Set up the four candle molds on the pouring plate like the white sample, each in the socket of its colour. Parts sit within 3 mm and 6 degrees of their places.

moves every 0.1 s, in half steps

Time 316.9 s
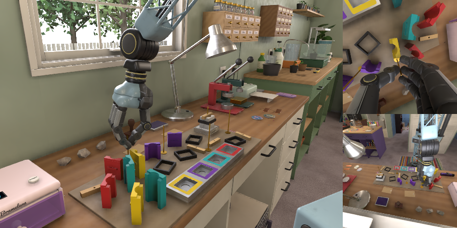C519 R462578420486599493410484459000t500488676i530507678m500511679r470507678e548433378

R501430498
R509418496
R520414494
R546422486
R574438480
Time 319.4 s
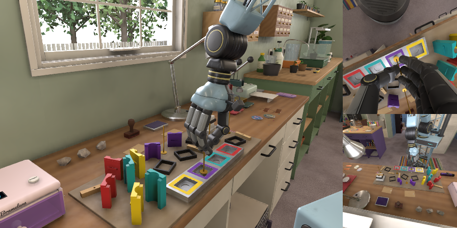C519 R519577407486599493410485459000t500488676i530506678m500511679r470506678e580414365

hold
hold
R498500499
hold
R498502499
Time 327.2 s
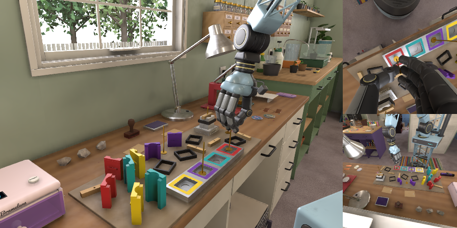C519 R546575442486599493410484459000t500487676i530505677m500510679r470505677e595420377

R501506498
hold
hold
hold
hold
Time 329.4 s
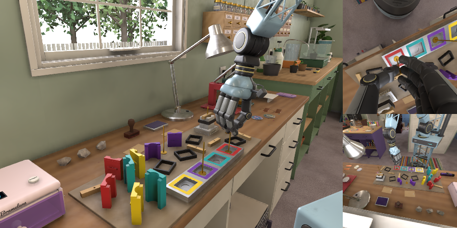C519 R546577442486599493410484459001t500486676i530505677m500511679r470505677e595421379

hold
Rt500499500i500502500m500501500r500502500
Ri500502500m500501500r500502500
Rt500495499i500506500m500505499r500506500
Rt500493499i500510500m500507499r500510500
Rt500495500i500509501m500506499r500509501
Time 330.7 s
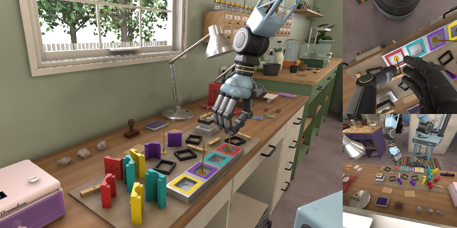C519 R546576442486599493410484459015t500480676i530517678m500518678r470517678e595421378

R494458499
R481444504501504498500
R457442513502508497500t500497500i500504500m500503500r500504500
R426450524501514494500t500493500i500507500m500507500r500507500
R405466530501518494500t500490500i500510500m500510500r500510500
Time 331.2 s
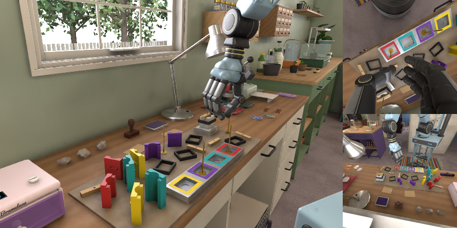C519 R535563446488599495407487466022t500476676i530521678m500522678r470521678e590417372

R396486534501520494500t500488500i500511500m500511500r500511500
R398502535503520492500t500488500i500512500m500512500r500512500
R399516533503520492500t500488500i500512500m500512500r500512500
R396534534503520492500t500489500i500511500m500511500r500511500
R399550533504518493500t500492500
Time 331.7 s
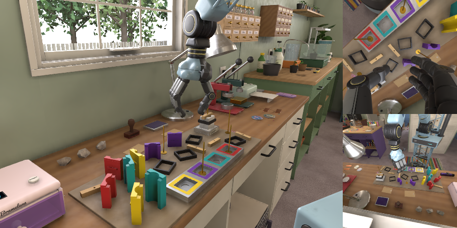C519 R512565454494600497402493481052t500462676i530537678m500537679r470537678e572425380

R414560529503516495500
R439564518502512497500i500502500r500502500
R469562511
R488554504502502501500
R498542499
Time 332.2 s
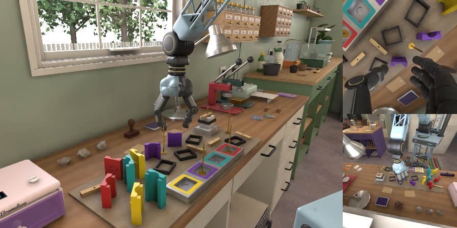C519 R498580459497600498401497489060t500457676i530541678m500541679r470541678e558437388

R504526498
R504514498
hold
hold
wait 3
R501508498501500498500
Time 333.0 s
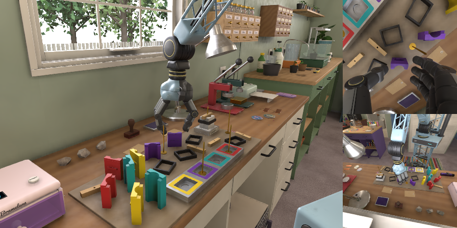C519 R498584459497600499401496489060t500457676i530541678m500541679r470541678e558438390

R501518498
R501530498501502498500
R501536498
R502534497
R500526496t500502500i500498500m500498500r500498500
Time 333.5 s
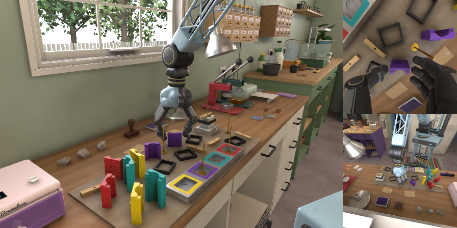C519 R498590459498600499400498490060t500457676i530541678m500541679r470541678e555442392

R501514498t500505500i500495500m500494500r500495500
Rt500509500i500491500m500491500r500491500
R500504500t500511500i500489500m500489500r500489500
Rt500508500i500493500m500498500r500493500
Rt500502499i500501500m500498499r500501500
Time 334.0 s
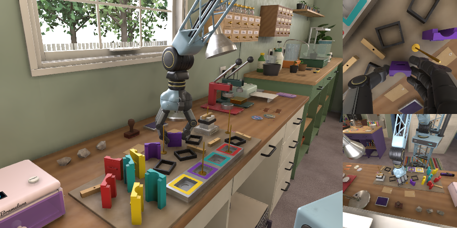C519 R498592459498600500400498490048t500464676i530532678m500535679r470532678e555443392

Rt500503498i500503499m500496498r500503499
hold
Rt500507499i500497500m500492499r500497500
R501502498i500497500r500497500
hold
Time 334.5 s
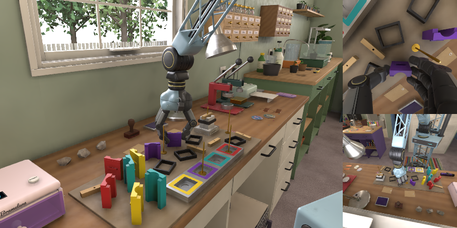C519 R498592459498600500401498490048t500465676i530531678m500536678r470531678e555443393

Rt500506499m500492499
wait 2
R501488498
R501468498
R501442498e501482484
R502424497500498500500
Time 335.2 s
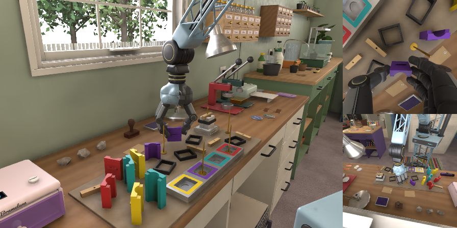C519 R498585459498600500401497490048t500465676i530530678m500536679r470530678e556440390

R505414484500494500500
R514410471500488500500
R523410444500478500500
R533416421498466499500
R538434408498460499500
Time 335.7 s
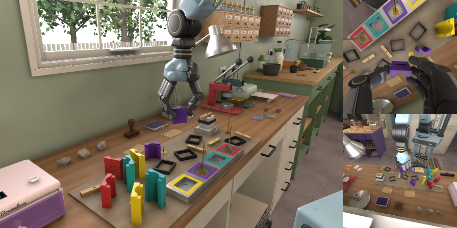C519 R503563447497600499404497472048t500465676i530530678m500536679r470530678e564425377

R541452405498460499500
R541476405498460499500
R539490407498460499500
R539500407498460499500
R539502407500460500500
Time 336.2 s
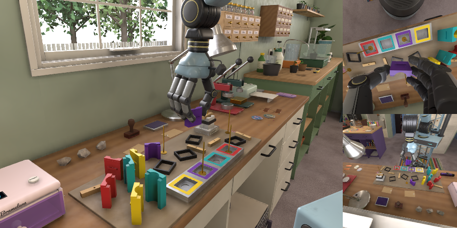C519 R513559424498600499419498441048t500465676i530530678m500536679r470530678e575413361

R539502404500460500500
R537504410498462499500
R529514431498470499500
R520530456498480499500
R509552478
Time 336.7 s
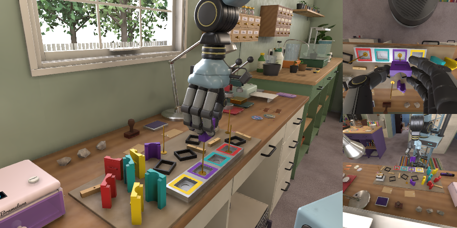C519 R520561407498600499437498423048t500465676i530530678m500536679r470530678e580408352

R504570490
R499580497
R501580498500500500500
R501572498
R501560498
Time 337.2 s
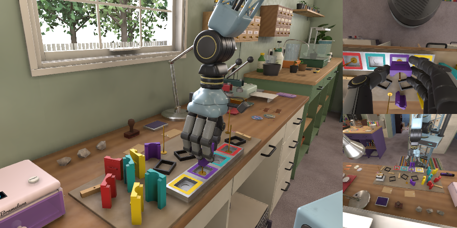C519 R520581406499600498438498422048t500465676i530530678m500536679r470530678e574415365

R501542498
R501524498
R501510498
hold
hold
hold
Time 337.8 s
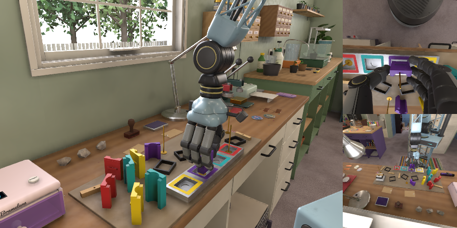C519 R520586406499600498438498422048t500465676i530530678m500536679r470530678e571418369

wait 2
R504502500499500502500
R506504501
R504508500501500503500
R501512498
R502514497
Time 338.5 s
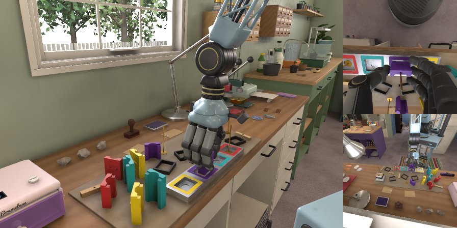C519 R521587407498600498438497422048t500465676i530530678m500536679r470530678e571418370

R504516498
R502514497
R502510497
R502506497
hold
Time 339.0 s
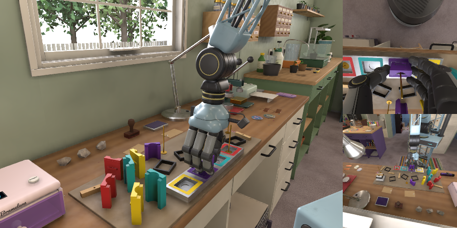C519 R521590406497600498438497422048t500465676i530530678m500536679r470530678e570420371

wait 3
Rt500503499m500495499
R501502498t500499500m500499500
Ri500501500m500501500r500501500
Rt500499500
Rt500499500i500502500m500501500r500502500
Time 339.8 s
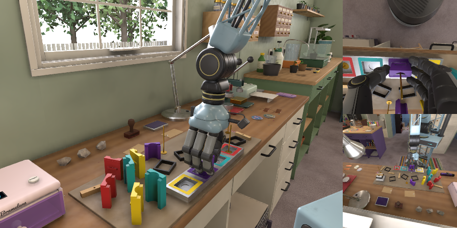C519 R521590406497600498438497422051t500463676i530531678m500537679r470531678e570420371

Rt500499500i500502500m500502500r500502500
Rt500495500i500506500m500505500r500506500
Rt500494500i500508500r500508500
Rt500495500m500503499
Rm500500499
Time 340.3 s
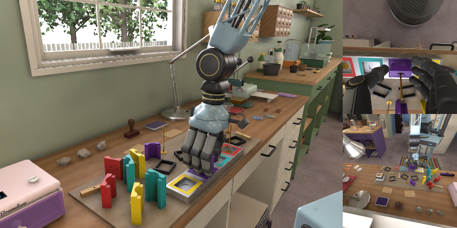C519 R521590406497600498438497422060t500458676i530539678m500541678r470539678e570420371

Rt500499500
Rm500499500
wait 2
R501492498
R501476498
R501454498
R501434498
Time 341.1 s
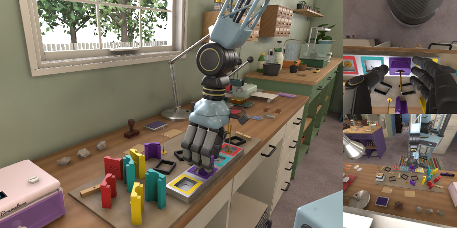C519 R521587406497600498437497422059t500458676i530540678m500540678r470540678e572417368

R493422496500498500500t500499500i500501500m500501500r500501500
R482420491498494499500
R458428481498488499500
R429442470498482499500
R408462459500478500500
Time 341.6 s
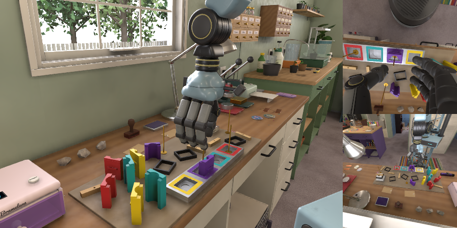C519 R514567403498600498444497418060t500457676i530540678m500541678r470540678e577410357

R400484456500476500500
R403498456500476500500
R402502457500474500500
R403502456499474502500e442528525
R402502457499474502500
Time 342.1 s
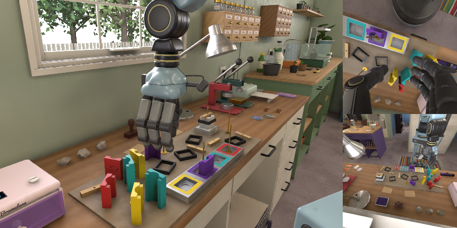C519 R491565394499600497461497408060t500457676i530540678m500541678r470540678e566414359

R404508457500476500500
R403520458500476500500
R403536456500476500500
R403552456499474502500
R417560462502478501500
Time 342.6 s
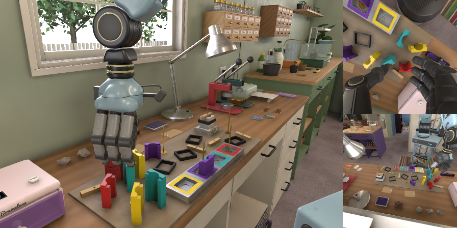C519 R464571382500600496483496401060t500457676i530540678m500541678r470540678e548423364

R442560473502484501500
R470546484501492503500
R490530494
R501516498
hold
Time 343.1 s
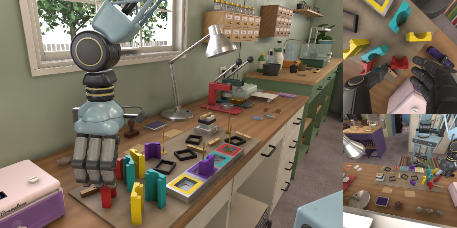C519 R456581378500600497491497400060t500457676i530540678m500541678r470540678e539430368

hold
hold
hold
hold
R501510498500498500500
R503520499
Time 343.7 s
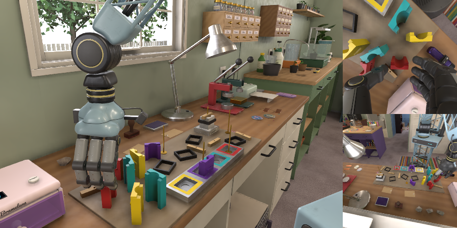C519 R456582378500600497491497400060t500457676i530540678m500541678r470540678e539431368

R503530499
R504536498
R502532497503500499500
R501526498t500502500i500499500m500498500r500499500
R501514498t500505500i500495500m500495500r500495500
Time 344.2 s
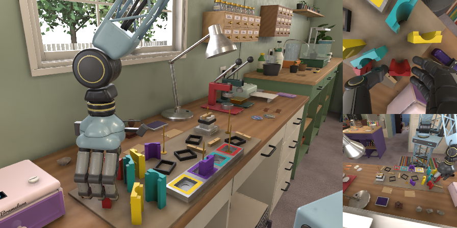C519 R456589378500600498492498400060t500457676i530540678m500541678r470540678e535434369

R503508499t500509500i500492500m500491500r500492500
R501504498t500511500i500489500m500489500r500489500
R501504498t500511500i500489500m500488500r500489500
Rt500501499i500502500m500499499r500502500
Rt500503499i500504500m500498499r500504500
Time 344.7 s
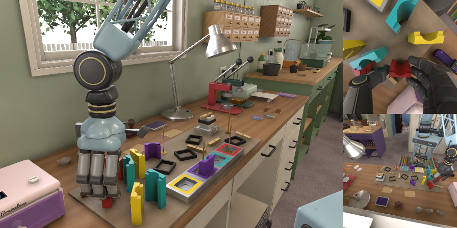C519 R456590379500600498492498400048t500464677i530529678m500535679r470529678e534434369

Rt500503498
Rt500507499i500498500m500493499r500498500
Rt500507499
R501494498
R501478498
R501458498
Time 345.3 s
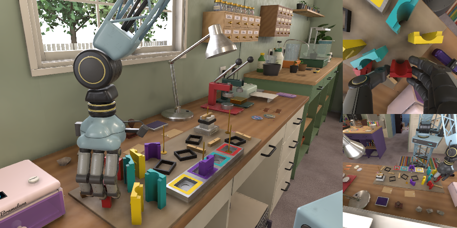C519 R456589379500600498492498400048t500466676i530530678m500536679r470530678e535434369

R501438498t500505499m500492499
R506422501500506500500
R516414508500516500500
R532412520500536500500
R554416534499560502500
